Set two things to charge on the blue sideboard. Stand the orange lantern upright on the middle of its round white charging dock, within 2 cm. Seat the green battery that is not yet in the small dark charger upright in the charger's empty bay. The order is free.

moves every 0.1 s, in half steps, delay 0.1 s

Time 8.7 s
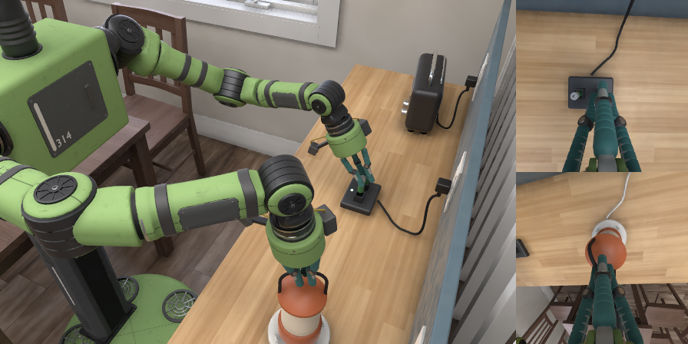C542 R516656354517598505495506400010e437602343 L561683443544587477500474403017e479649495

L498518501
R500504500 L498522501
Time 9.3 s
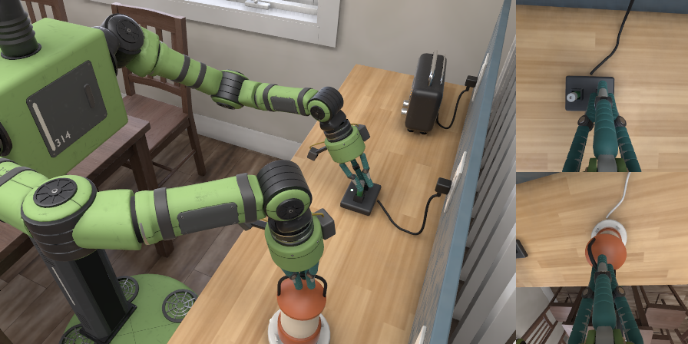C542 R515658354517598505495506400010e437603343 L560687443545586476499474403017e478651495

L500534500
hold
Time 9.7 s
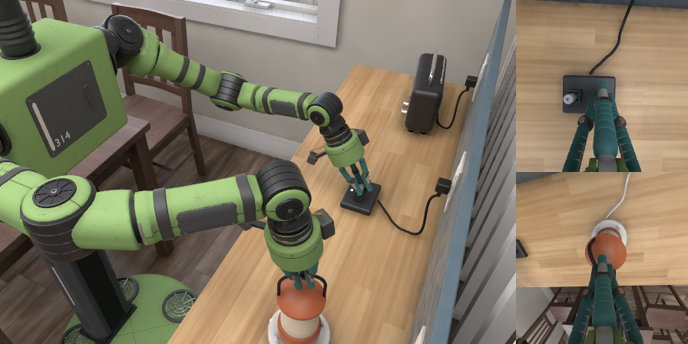C542 R515658354517598505495506400010e437603343 L560691443545586476499474404016e478652495

R502502501501500502540 L500508500501500502520
R502500501501500502540 L500502500
R502498501501500502540 L500500500
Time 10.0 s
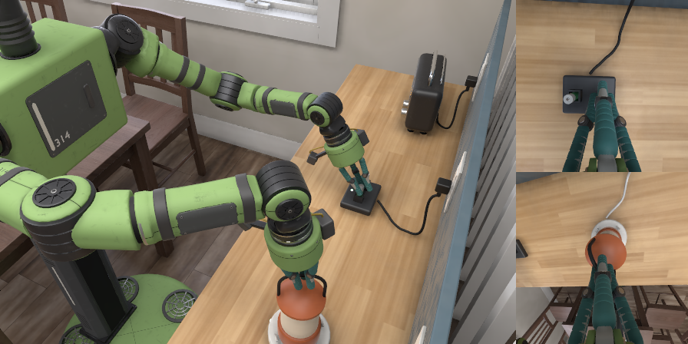C542 R515658354517598505495506400010e437603343 L560691443545586476500474404017e478652495

R502492499500500500532 L500488500
R496472499 L489472507
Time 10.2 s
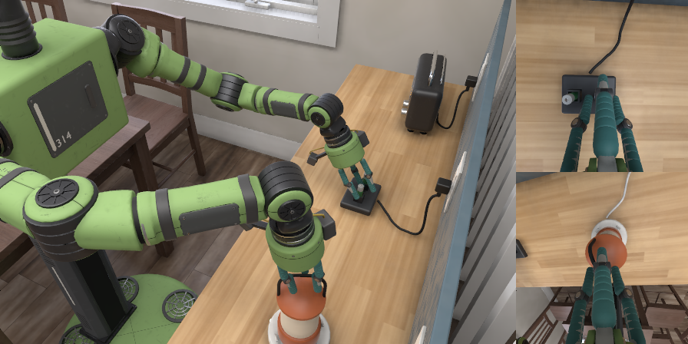C542 R516658354516598505495506400046e437603343 L561691443544587476500474403037e478652495

R491452498 L476452512500500500540
R484428496 L464434520500500500540
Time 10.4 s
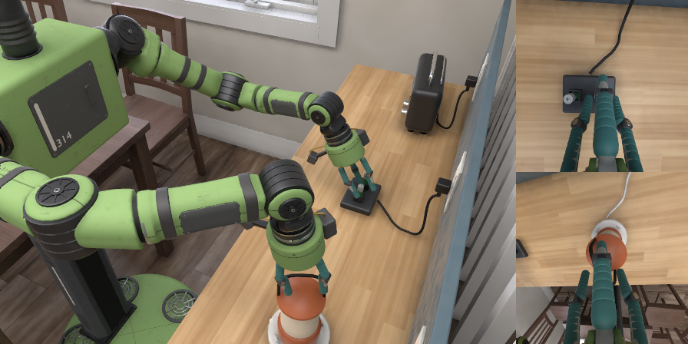C542 R516657354517598505495506400055e437603343 L560690443544587477500474403037e478651495

R476414496500500500525 L450422523500500500533
R465408499 L439420526
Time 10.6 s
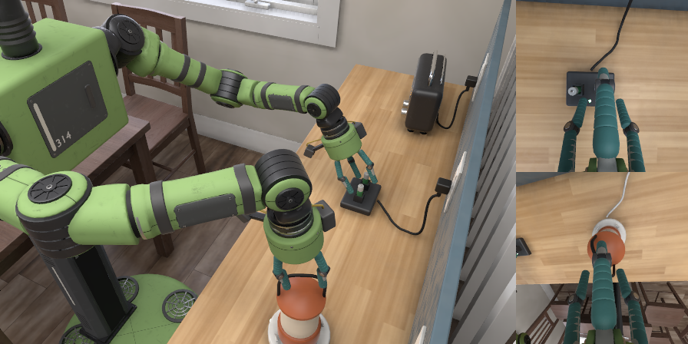C542 R515651354517598505495506400055e436600342 L557684445544586477500474403070e477651498

R455410502 L431424528
R449424503 L430436527501500502500
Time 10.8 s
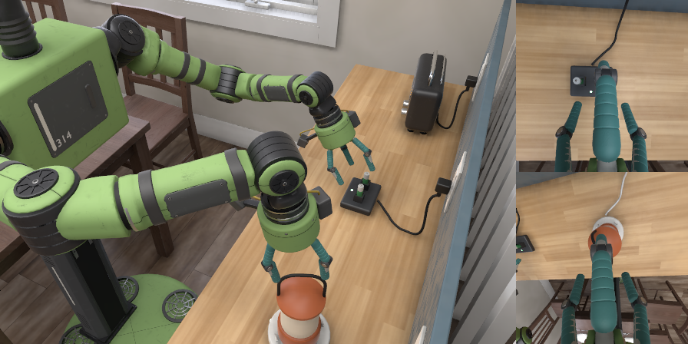C542 R512643354517598505495506400080e434596340 L553677447545586477500474403080e476650503

R453440502 L440450522
R469464502 L460470513
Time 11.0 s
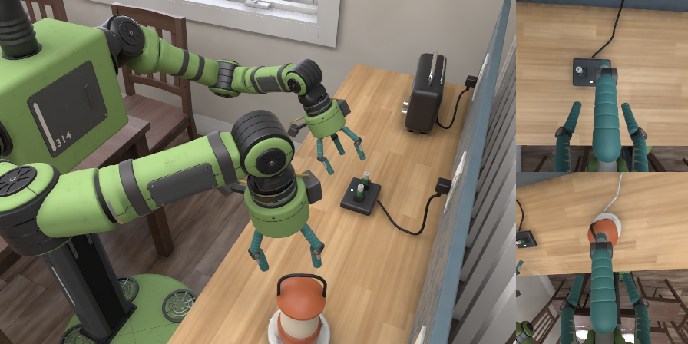C542 R508636354517598505495506400079e431592336 L547671449545586477500474403080e475649507

hold
R498498501501500502500
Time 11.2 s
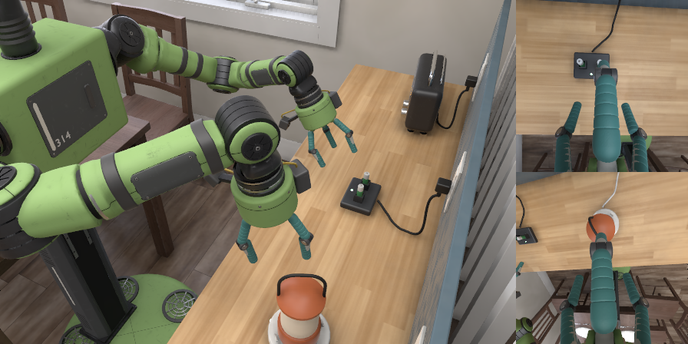C542 R504632354517598505495506400079e428590334 L542668451545586477500474403080e474648510

hold
hold
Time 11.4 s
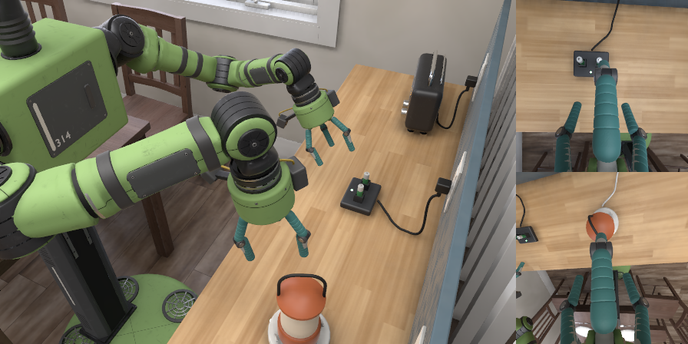C542 R504631354517598505495506400079e428590334 L541667451544587477500474403080e473648511

hold
hold
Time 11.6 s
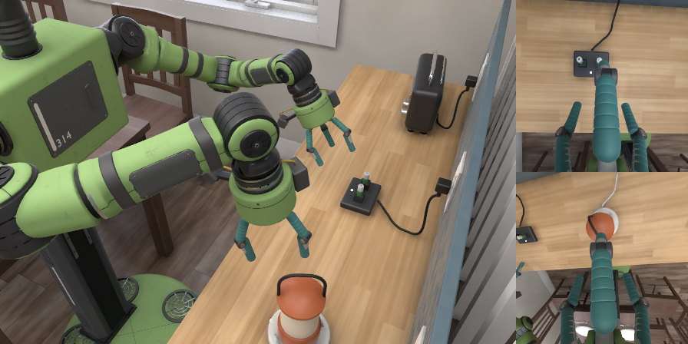C542 R504631354517598505495506400080e428590334 L542668451544587477500474403080e473648511

hold
hold
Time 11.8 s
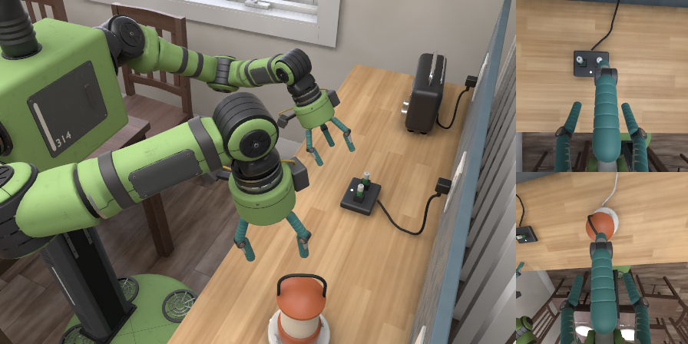C542 R504631354517598505495506400080e428590334 L542668451544587477500474403080e473648511

hold
hold
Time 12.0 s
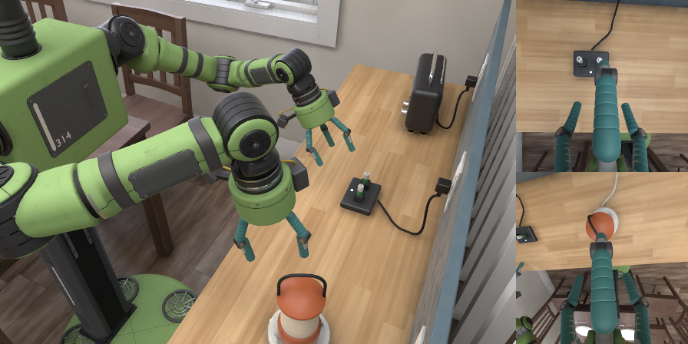C542 R504631354517598505495506400079e428590334 L542668451544587477500474403080e473648511

hold
hold
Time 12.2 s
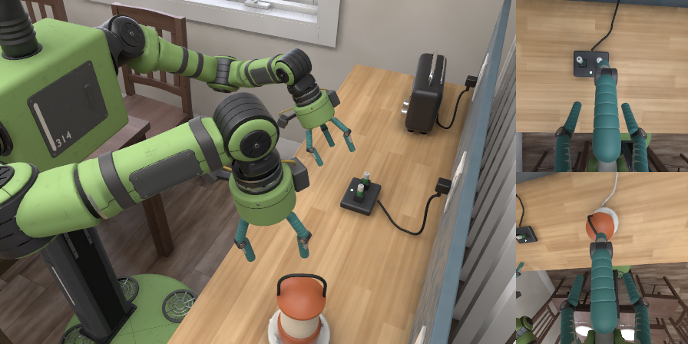C542 R504631354517598505495506400080e428590334 L542668451544587477500474403080e474648511

hold
hold
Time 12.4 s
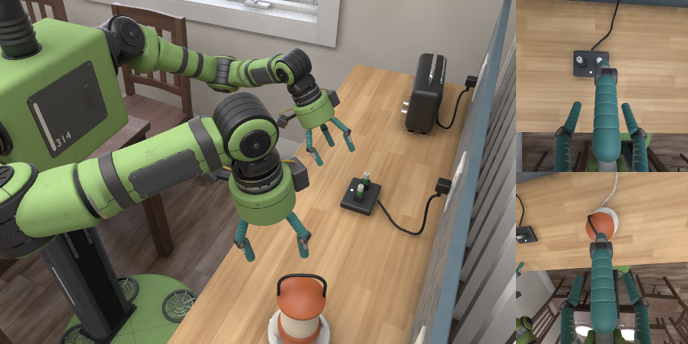C542 R504631354517598505495506400080e428590334 L542668451544587477500474403080e474648511

done
